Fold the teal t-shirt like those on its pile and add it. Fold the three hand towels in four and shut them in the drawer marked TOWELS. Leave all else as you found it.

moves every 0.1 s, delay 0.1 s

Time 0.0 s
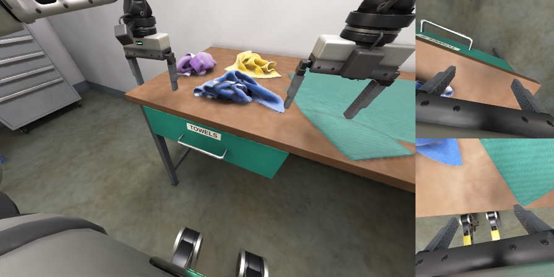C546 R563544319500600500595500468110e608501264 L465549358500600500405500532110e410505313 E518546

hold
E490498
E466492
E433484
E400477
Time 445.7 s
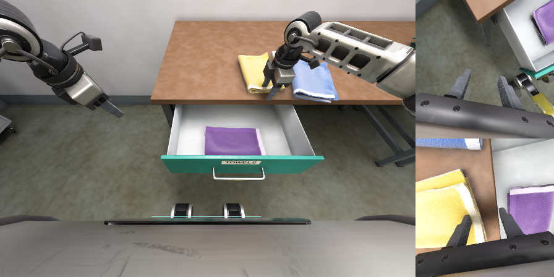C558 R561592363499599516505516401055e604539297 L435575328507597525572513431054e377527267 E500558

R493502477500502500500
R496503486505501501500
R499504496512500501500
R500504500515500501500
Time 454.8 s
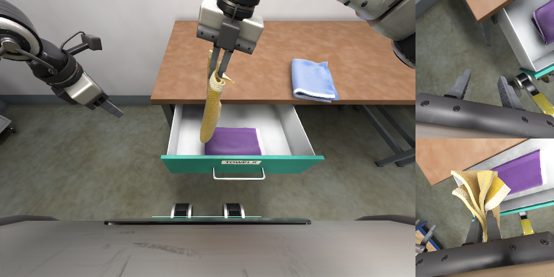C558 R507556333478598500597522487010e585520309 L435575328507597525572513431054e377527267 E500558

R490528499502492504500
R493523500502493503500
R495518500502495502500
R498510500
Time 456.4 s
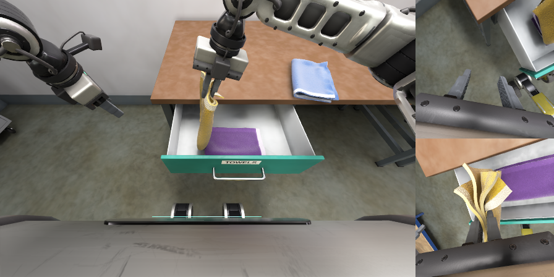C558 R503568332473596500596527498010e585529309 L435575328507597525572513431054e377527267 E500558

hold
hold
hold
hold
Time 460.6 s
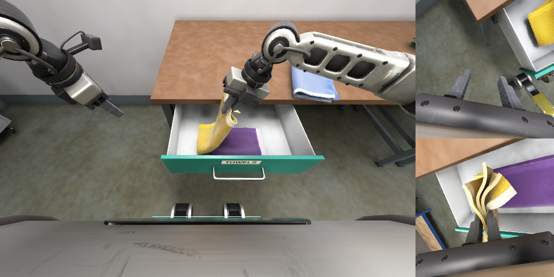C558 R520587332461592500592539499010e604540297 L435575328507597525572513431054e377527267 E500558

R537534500
R534531500
R529527500
R517516500
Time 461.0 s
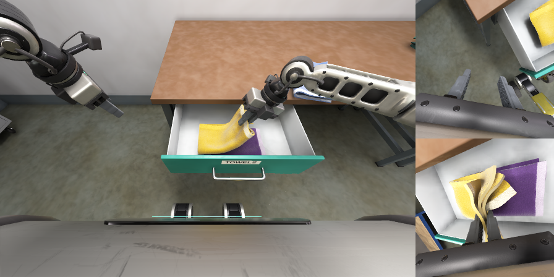C558 R536601332460591500591540499010e613545286 L435575328507597525572513431054e377527267 E500558

hold
hold
hold
hold
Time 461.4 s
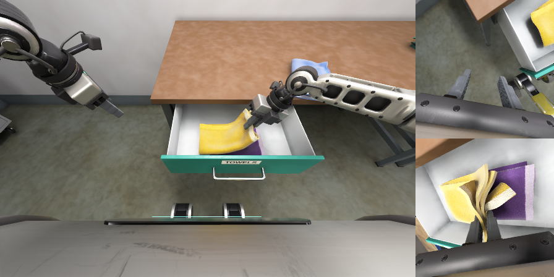C558 R540605332460592500592540499010e615545284 L435575328507597525572513431054e377527267 E500558

R500500500
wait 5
R504493499
R509488498500500501500
R514488497
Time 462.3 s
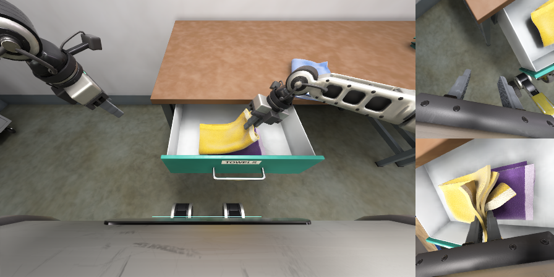C558 R541605331460592500592540499010e616545283 L435575328507597525572513431054e377527267 E500558

R516494497
R516506498
R514519498500499500500
R513526499500500499500
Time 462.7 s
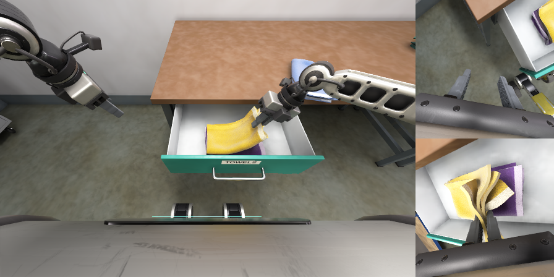C558 R547602331459591501591541499010e619543279 L435575328507597525572513431054e377527267 E500558

R512527500500500499500
R511526500
R510526500501500499500
R507523500
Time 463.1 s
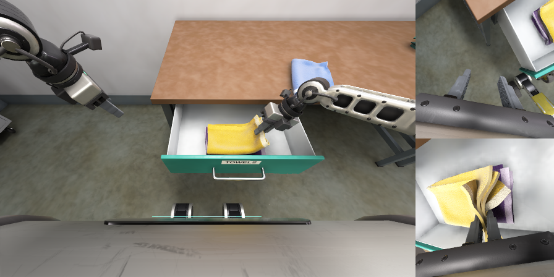C558 R552614330460592500592540499010e620546277 L435575328507597525572513431054e377527267 E500558

R504520500500499499500
R503516500
R502512500e498501502
R501506500
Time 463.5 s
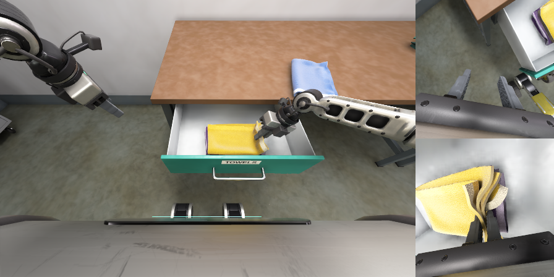C558 R554622330462593500593538499010e619549277 L435575328507597525572513431054e377527267 E500558

hold
hold
hold
R503501500500501499514
R506502500500501498529
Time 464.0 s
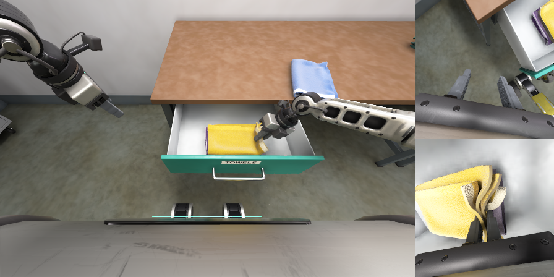C558 R555624330462593500593538499010e618549277 L435575328507597525572513431054e377527267 E500558

R509500500500500496500
R510497500501500494513
R510494500501500493500
R509493499500500493500
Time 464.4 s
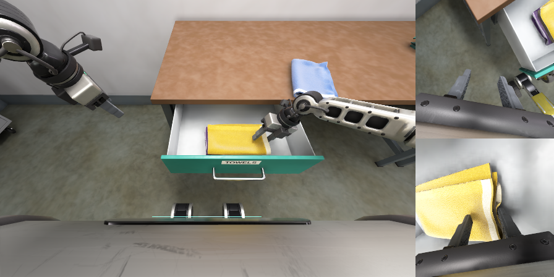C558 R558624330467595501595533499052e619548277 L435575328507597525572513431054e377527267 E500558

R506495500500500495500
hold
hold
hold
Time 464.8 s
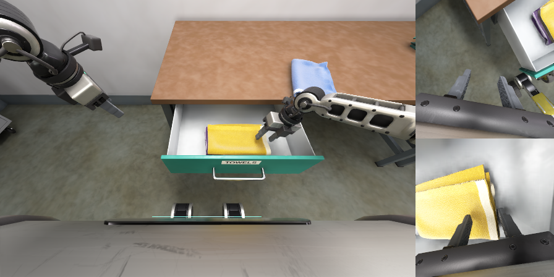C558 R561622330474597501597526499052e619547277 L435575328507597525572513431054e377527267 E500558

hold
R500489500499500497500
R499477501499500495503
R499466502500501492500
R501460501500503491500
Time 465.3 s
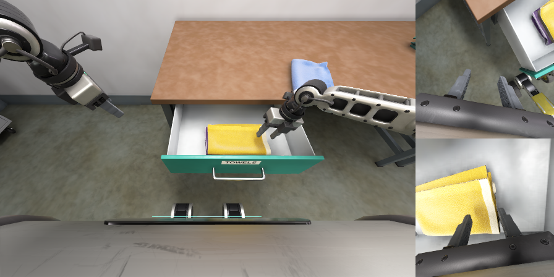C558 R560616330479598500598521499052e619545278 L435575328507597525572513431054e377527267 E500558

R505454502501509492500
R508453503502515494504
R511456504503517496500
R513461504504518496500
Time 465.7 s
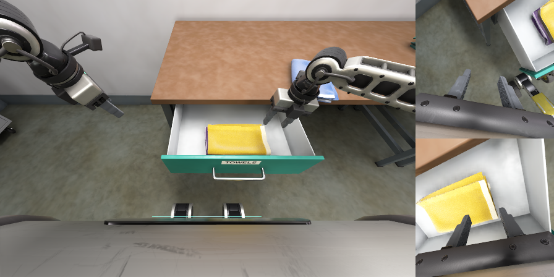C558 R563597331490599505598510483056e620538279 L435575328507597525572513431054e377527267 E500558

R514471505504518497500
R514481506504517499500
R516488507505517502500
R517491508506517503503
